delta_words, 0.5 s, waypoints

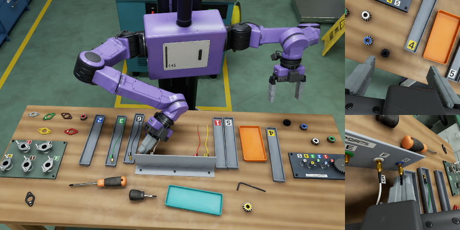R -112 911 565, -60 50 -63, -66 -75 3, 3. L 419 796 727, 5 93 -37, -99 0 -12, 94. Base. Camera 950, 0 78 63, 100 0 0

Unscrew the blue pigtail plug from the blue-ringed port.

R right 1 near 1 tipright 2 open 12 L up 1 away 2 tipaway 0 B500500500
